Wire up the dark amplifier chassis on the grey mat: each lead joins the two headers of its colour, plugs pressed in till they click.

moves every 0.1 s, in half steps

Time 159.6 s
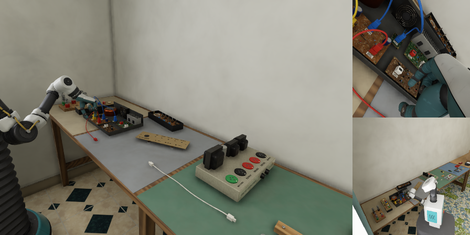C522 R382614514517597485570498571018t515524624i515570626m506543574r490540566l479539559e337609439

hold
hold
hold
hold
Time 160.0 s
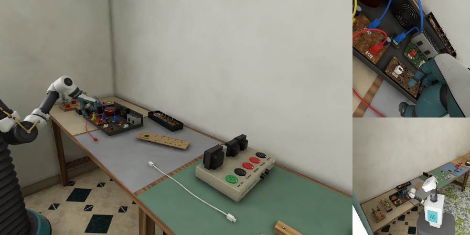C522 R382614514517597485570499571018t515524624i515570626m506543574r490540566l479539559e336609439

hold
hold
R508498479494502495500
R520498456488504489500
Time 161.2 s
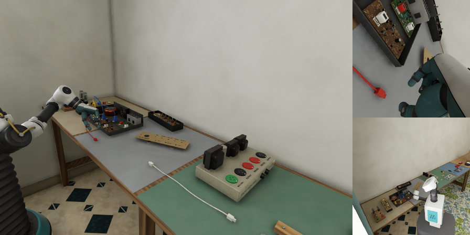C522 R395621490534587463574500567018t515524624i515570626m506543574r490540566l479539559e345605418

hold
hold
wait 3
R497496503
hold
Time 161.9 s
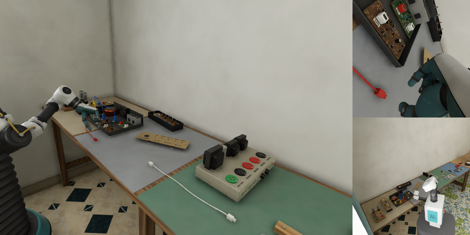C522 R395621491534587463574500567018t515524624i515570626m506543574r490540566l479539559e345605419

hold
hold
R496510501491498492500t500503500i500496499
R494524502482496483500t500504500i500495499m500500499
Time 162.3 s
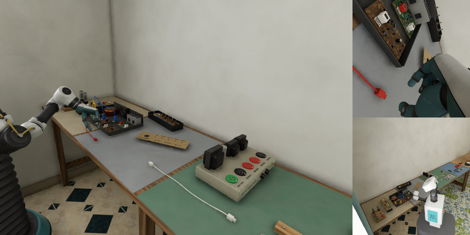C522 R395622491536585461574500568016t515525624i515568625m506543574r490540566l479539559e343606420

R489542504471494474500t500503500i500497500m500501500
R487552504464492467500t500503499i500496499
R489558504467492469500t500499500i500501500m500500501
R492556501473494473500t500504499i500496499m500500499r500500499l500501500
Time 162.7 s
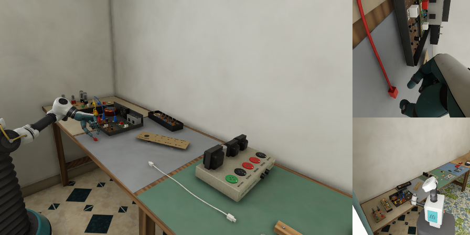C522 R394632491554565447570500571012t515528624i516566625m506544574r490540566l479539559e326613426

R499544496484496484500t500509498i501492498m500500497r500500497l501501498
R501532496t501513497i502488497m500500497
R503514495t499497501i499504501m500500501r500500501l500500501
Rt500492502
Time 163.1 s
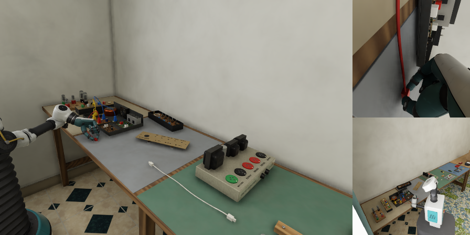C522 R394637490558560444569500572003t515534623i516560624m506544572r490540564l479539558e322614426

Rt500491502i498509502
Rt500496501i499503501m500500501
Rt500499500
Rt500507500i500495500
Ri500494500
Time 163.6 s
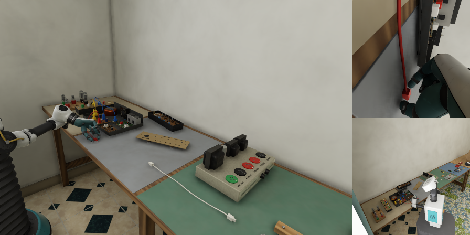C522 R394638490557560444569500572012t515528624i515566626m506544574r490540566l479539560e322614426

R498496501t500505500i501494500
Rt500505500i501494500
Rt500504500i501494500
R498496501t500504500i500494500
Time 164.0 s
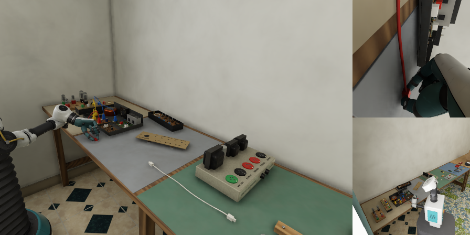C522 R394638490557560444569500572003t515534625i516560626m506544574r490540566l479539560e322614426

Rt501503499i501495499
Rt501509497i501490496m500500498r500500498l500500498
Rt502514495i503486494m500500497r500500497l501500497
Rt501515494m500500497
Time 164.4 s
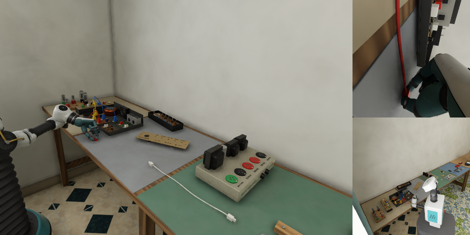C522 R394638490557560445569500572001t515535624i516558626m506544573r490540564l479539558e322614426

Rt501516495i502485495m500500497r500500497l501501497
Ri502485495m500500497r500500497
Rm500500497l500500498
Rm500500497r500500497l500500498
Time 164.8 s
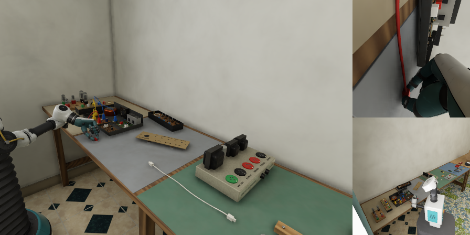C522 R394638490557560444569500572000t514536624i516558626m506544569r490540561l479540555e322614426

hold
Rt503514495i502484494m500500497r500501497l500501498
hold
R498492501m500500497l500501498
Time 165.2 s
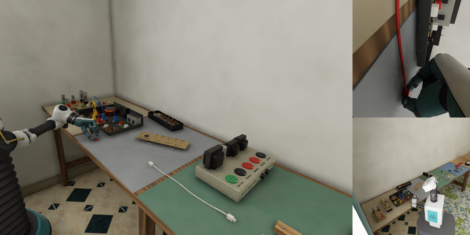C522 R394637490557560444569500572000t515535624i516558626m506544566r491541558l479541553e322614426

R498472501r499501499
R499446503503502501500
R506430513509514508500m500501498r499501499l500501499
R512428525518526515500
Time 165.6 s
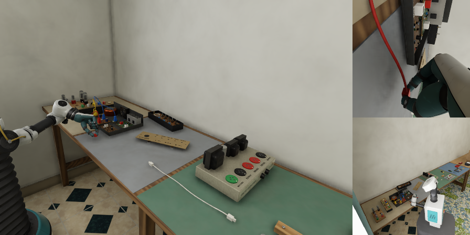C522 R394630491555563444571500570001t515535624i516558626m507544563r490542557l478541551e325613428

R518436536526536521500
R518450538530538522500
R518456538531540519500
R518458536533540517500
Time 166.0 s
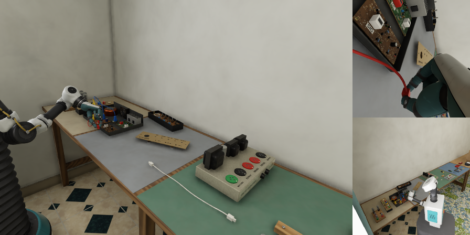C522 R397620498531579447587500550001t515535624i516558626m507545562r490542556l478542551e334609443

R517458534534540514500
R517462532535540512500
R517464532537540509500
R517464532538540507500
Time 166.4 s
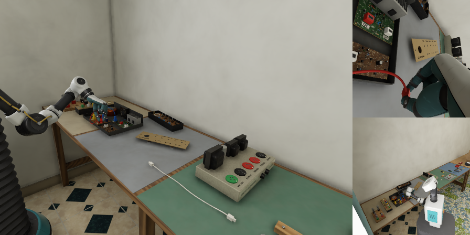C522 R400615505512591459596500528001t515535624i516558626m507545562r490542556l478542551e342603452

R517464532537540505500
R514466531539540502500
R514470531538540500500
R512474532537538497500
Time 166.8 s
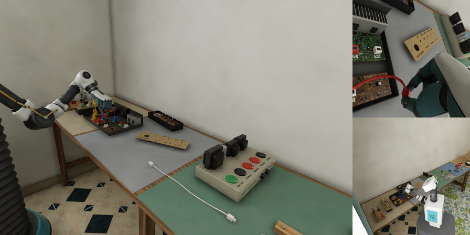C522 R403609513500599485600499497001t515535624i516558626m507545562r490542556l478542551e347598457

R512478532538538494500
R510480532537540492500
R510480532537540490500
R508482533536540487500
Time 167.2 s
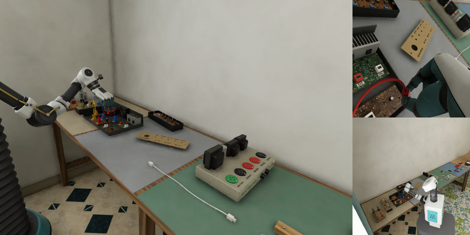C522 R406605521504599510596499471001t515535624i516558626m507545562r490542556l478542551e347596461

R508492531535540485500
R508498533534540483500
R508508533533540479500
R507512534531540478500
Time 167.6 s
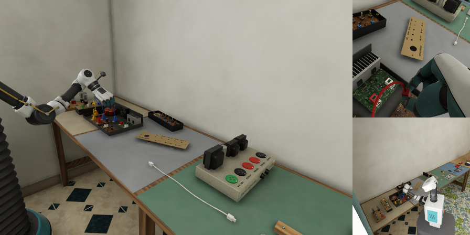C522 R409605528520593529584499446001t515535624i516558626m507545562r490542556l478542551e343597465

R505518534530540476500
R507520534528538474500
R505540528521530479500
R502558520514522485500
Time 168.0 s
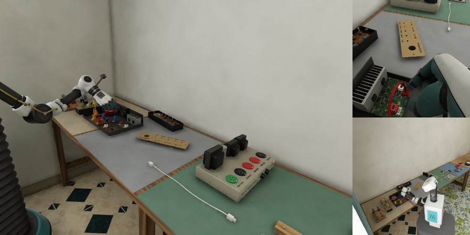C522 R411610535542583537568499427001t515535624i516558626m507545562r490542556l478542551e336597470

R501566508508512491500
R499556503
R497532499
R497510499
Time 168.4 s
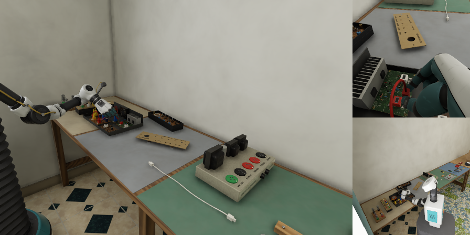C522 R411621537547580538564499423001t515535624i516558626m507545562r490542556l478542551e333599470

hold
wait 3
R499494496
hold
hold
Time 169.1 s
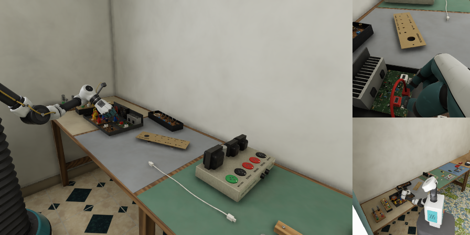C522 R412621536547580538564499423001t515535624i516558626m507545562r490542556l478542551e333599470

hold
R506502505500498500500
R514508512498496501500
R521514519496494501500
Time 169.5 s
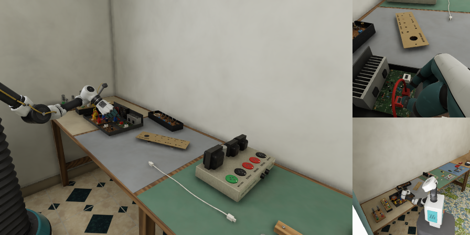C522 R414623538546580538565498424001t515535624i516558626m507545562r490542556l478542551e334598471

R521516521494492502500
R514514512
R506512505
R498508501
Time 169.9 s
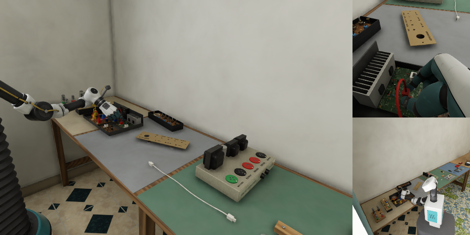C522 R417626541545581537567497426001t515535624i516558626m507545562r490542556l478542551e336595473

R497504499
R497502499
R497502499
R497504499498500501500
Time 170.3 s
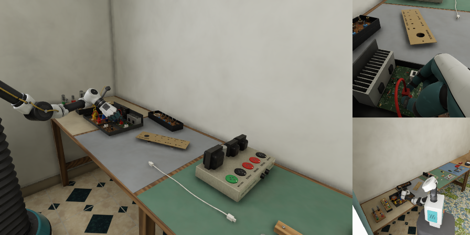C522 R416627541545581538567497426001t515535624i516558626m507545562r490542556l478542551e335595473

R498504501494498502500
R501504502491496505500
R501504502490496507500
R497504499495498504500
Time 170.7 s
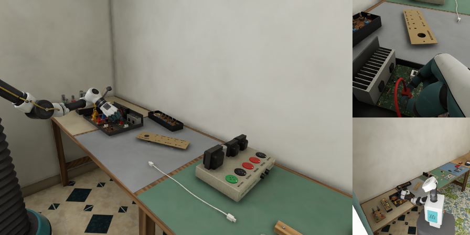C522 R417628541542584534569495428001t516535624i516558626m507545562r490542556l478542551e336594475

R497504497502500499500
hold
hold
R497504499
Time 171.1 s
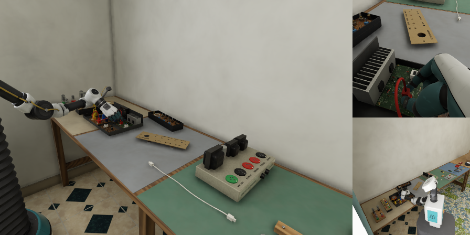C522 R417628541542583535569496428001t516535624i516558626m507545562r490542556l478542551e336594475

hold
R497504499500500500500
hold
R497504499502500499500t503524490i505475488m500500501l500499501
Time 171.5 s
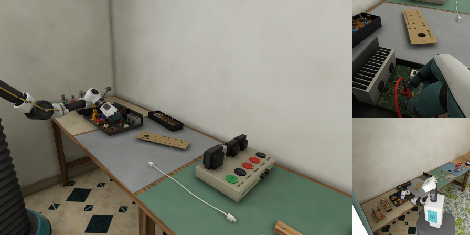C522 R417628541543583535569496428001t516535624i516558626m507545562r490542556l478542551e336594475

R495504497504500499500t505536482i508464479r500501501
R495504497504500499500t505539479i509461476r500501500
R495504497503500497500l501500500
R496506499505500496500
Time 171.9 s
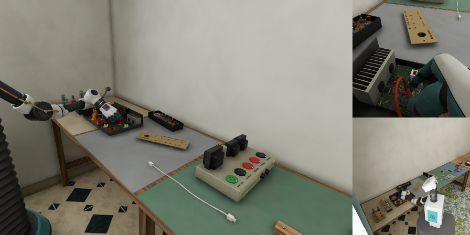C522 R416628541544582537569496427000t516536624i516557626m507545563r490543557l478541552e335595473

R495508497l501501499
R495512497504500499500
R497514499
R497516499500498500500
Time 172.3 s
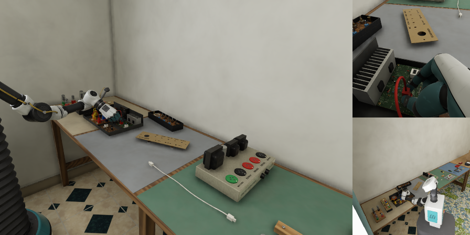C522 R416629540546580540569497427000t516537624i516557626m507545563r490543556l478542551e335596472

R498516501
R496518499
R496518499501498502500
R496522501
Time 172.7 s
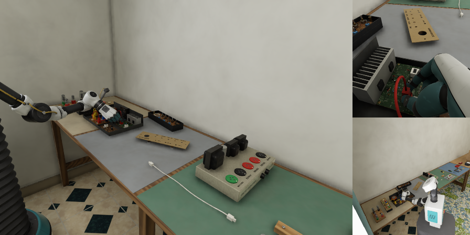C522 R416630540546579541569497428000t516537624i516558626m507545563r490543556l478542551e335597472

R498524501499498503500
R496528501
R496532501
hold
